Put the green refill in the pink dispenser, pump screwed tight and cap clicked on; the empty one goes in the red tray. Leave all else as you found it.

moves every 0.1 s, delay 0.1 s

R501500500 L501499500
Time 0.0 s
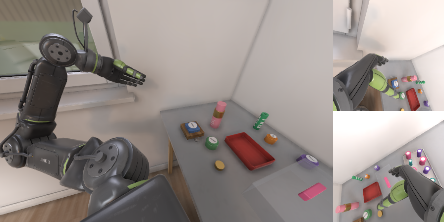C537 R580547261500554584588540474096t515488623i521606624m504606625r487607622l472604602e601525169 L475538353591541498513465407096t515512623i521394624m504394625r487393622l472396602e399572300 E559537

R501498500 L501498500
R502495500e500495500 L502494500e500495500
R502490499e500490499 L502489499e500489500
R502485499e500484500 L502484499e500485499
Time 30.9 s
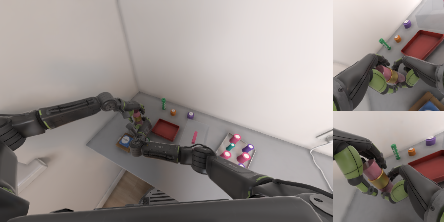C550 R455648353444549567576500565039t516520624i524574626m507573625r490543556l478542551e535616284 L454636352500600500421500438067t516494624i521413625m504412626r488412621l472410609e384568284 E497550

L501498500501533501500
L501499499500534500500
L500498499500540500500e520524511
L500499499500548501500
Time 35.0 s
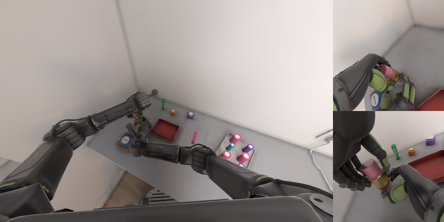C550 R455648353443548567576500565039t516520624i524574626m505573625r490543556l478542551e534616284 L454636353500600500572500431047t517483624i522421625m504421625r487432621l472428609e407589293 E497550

L501499498500550501500t499512500i499485499m501485499r500484501l501484500
L501499498500555500500t499507500i499489500m500492500r500484501
L501498498500555500500t499501500i500500499m500501500e462479478
L501497498500552500500t499499500i500504500l500498499
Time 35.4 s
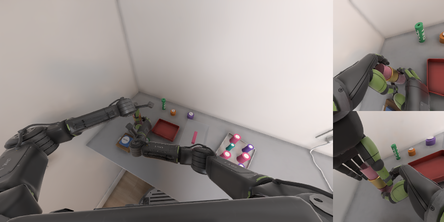C550 R455648353444549567576500565039t516520624i524574626m505573625r490543556l478542551e534616284 L455636352500600500502500400071t516495624i521408625m504410625r487413622l473412609e391582284 E497550

L501498499500549500500m500503500e478475489
L500498499500544500500i500502501
L499497500501539500500l500499500
L500498500501536500500i500501500
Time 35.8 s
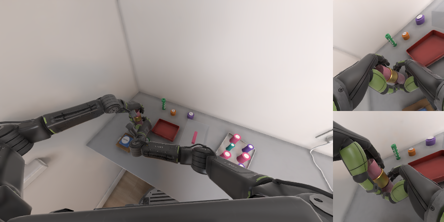C550 R455648353444549567576500565039t516520624i524574626m505573625r490543556l478542551e534616284 L455636351499600500440500420066t515494624i521412626m504412625r487412622l473411609e384573281 E497550

L499498501500535500500
L500498500500536500500
L501498500501536500500
L501499499501540501500
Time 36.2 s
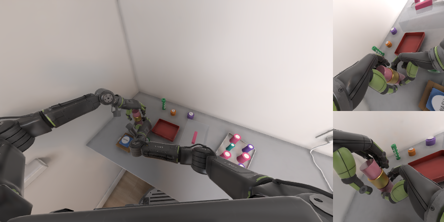C550 R455648353444549567576500565039t516520624i524574626m505573625r490543556l478542551e534616284 L454636352500600500408500461066t515494624i521413625m504412625r487412622l473410609e387573285 E497550

L500498499500546501500
L501498499500551500500
L501498500500554500500
L501499500500550501500t500489500i500511500m500511500r500510500l500512500
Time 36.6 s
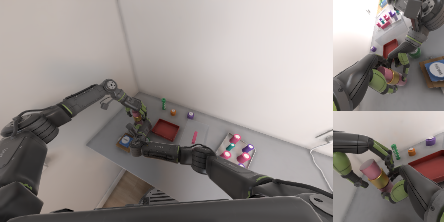C550 R455648353444549567576500565039t516520624i524574626m505573625r490543556l478542551e534616284 L454635352500600500406500533066t515494624i521413625m504412625r487412622l473410609e402576296 E497550

L501499500500540501500t500488500i500513500m500512500r500511500l500513500
L500498499501526501500t500488500i500512500m500512500r500512500l500512500
L500498499501512501500t500502500i500512500m500512500r500513500l500511500
Rt501539486i498478494m500482494 L500499499500498501500t499499500i500501500m500500499r500506500l500504500
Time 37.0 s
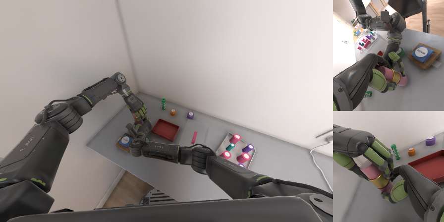C550 R455648353444548567576500564039t516520624i524574626m505573625r490543556l478542551e534616284 L454635351501600500427501568043t516487625i521429625m504428626r487428622l473428609e413574302 E497550

L501499499500484501500t500487498i500504499m500501499e485500493
L501499499500470501500t501469493i500508497m500502498
L501499498500457500500t503460488i500517495m500508498
L502499498500449499500t504464489i499519495e455504469
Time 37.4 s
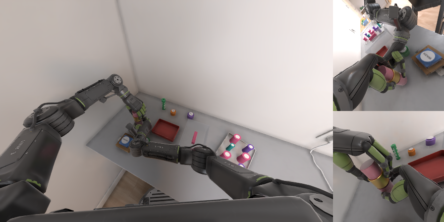C550 R455648353443549567576500565039t515520624i525574626m505573625r490543556l478542551e534616284 L454635352499600500403499524040t514481624i522427625m504426625r487429622l473427609e402576296 E497550

L502499498500447499500t505463488i499524494m501514497r500505499l500504500
L503499498500450499500i499524493
L503499498500456499500m501514496
L503500498500461500500t506462487
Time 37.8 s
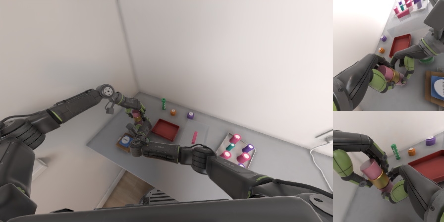C550 R456648353443548567576500565039t515520624i525574626m506573625r490543556l478542551e535616284 L454635352500600500408500462039t513482624i522428625m504427625r487433621l473431609e388574285 E497550

L503500498500463500500
L502500498500463500500
L502500498500464500500
L502500498500463500500
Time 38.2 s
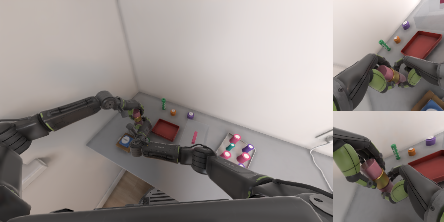C550 R455648353443548567576500565039t515520624i525574626m506573625r490543556l478542551e535616284 L455635352500600500446500416039t513481624i522428625m504426625r487433621l473431609e384573281 E497550

L502500499500459500500t508462487i498523493
L502500499500455500500
L502500499500451500500
L502500499499447500500
